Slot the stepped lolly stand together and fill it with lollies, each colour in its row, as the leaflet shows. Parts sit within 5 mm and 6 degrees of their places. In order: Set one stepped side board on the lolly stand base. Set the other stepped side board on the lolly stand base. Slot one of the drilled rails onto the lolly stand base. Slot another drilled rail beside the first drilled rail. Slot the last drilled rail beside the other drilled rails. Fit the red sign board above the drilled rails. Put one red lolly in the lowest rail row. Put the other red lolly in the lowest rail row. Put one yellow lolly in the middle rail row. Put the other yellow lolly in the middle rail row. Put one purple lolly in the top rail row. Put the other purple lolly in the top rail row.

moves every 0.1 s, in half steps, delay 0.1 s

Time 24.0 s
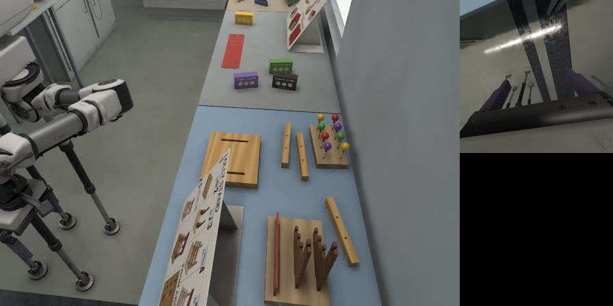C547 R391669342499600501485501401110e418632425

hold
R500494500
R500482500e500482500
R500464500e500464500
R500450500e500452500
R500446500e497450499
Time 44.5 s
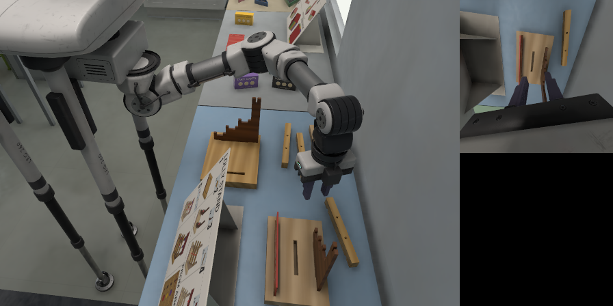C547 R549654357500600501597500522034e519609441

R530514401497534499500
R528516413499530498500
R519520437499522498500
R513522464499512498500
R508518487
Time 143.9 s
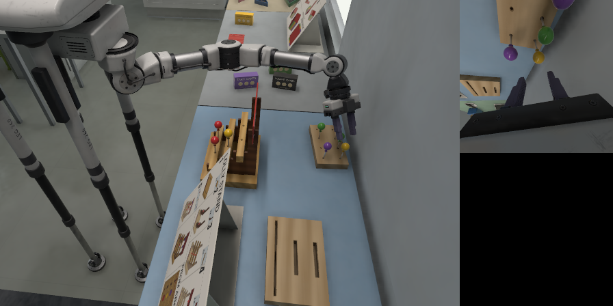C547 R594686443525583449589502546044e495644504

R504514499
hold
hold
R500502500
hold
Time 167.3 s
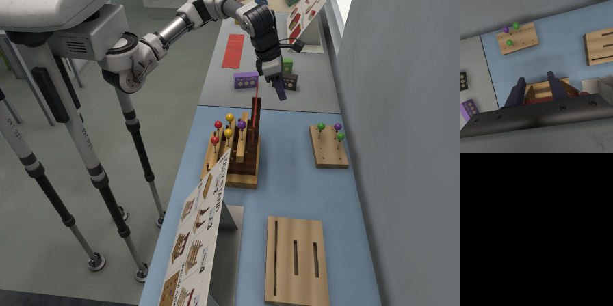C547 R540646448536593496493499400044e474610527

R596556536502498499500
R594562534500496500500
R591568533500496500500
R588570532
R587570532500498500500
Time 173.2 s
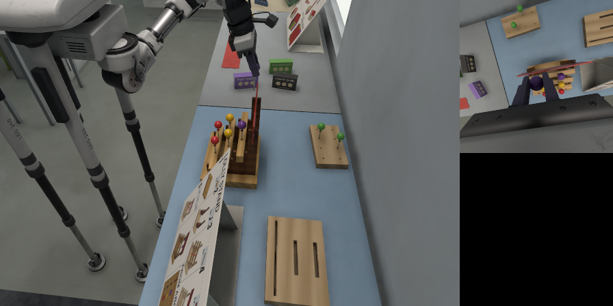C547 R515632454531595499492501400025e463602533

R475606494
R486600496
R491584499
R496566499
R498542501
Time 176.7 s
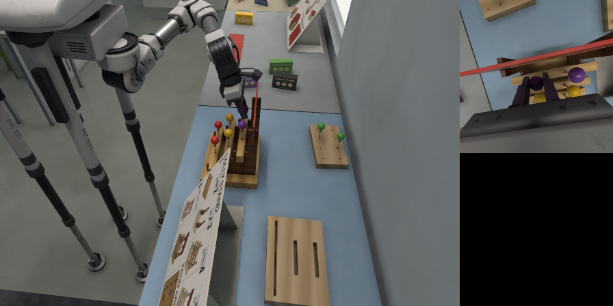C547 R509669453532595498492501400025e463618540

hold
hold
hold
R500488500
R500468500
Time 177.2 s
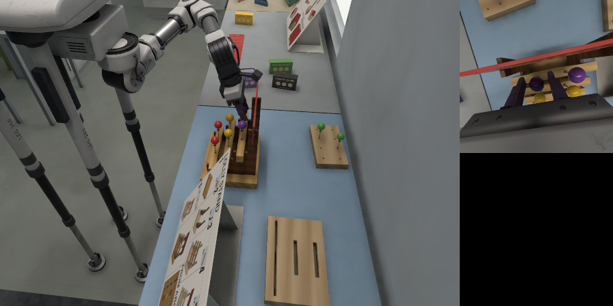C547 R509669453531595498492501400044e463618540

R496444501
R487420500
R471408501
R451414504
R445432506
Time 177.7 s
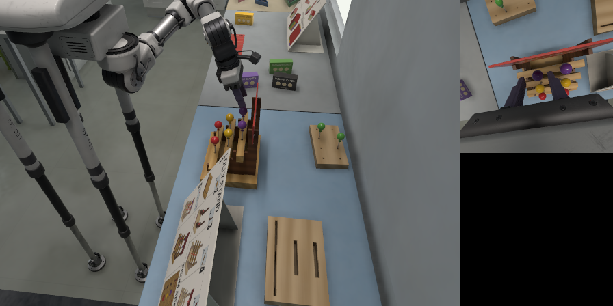C547 R507656453532595498492501400044e460611539

R454452507
R472472503
hold
hold
hold
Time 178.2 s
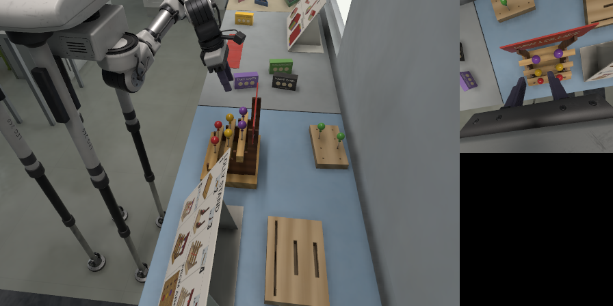C547 R497642454532595498492501400044e455606540

R500500500
hold
hold
hold
hold
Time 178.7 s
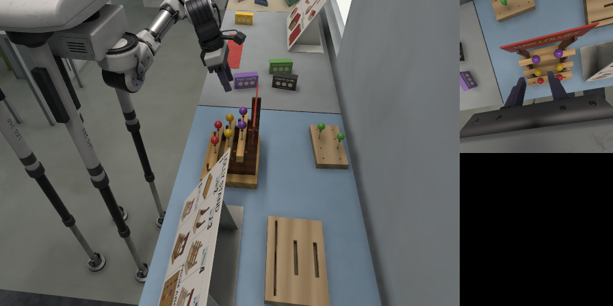C547 R497642454531595498492501400044e455606540

hold
hold
hold
hold
hold
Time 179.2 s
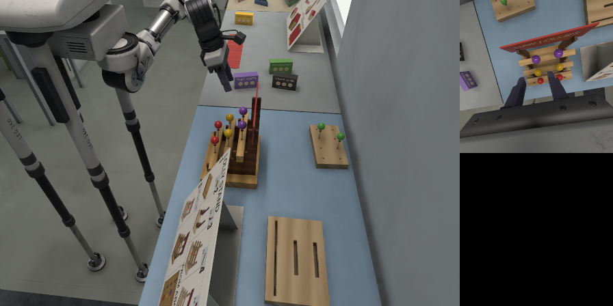C547 R497642454531595498492501400044e455606540

done
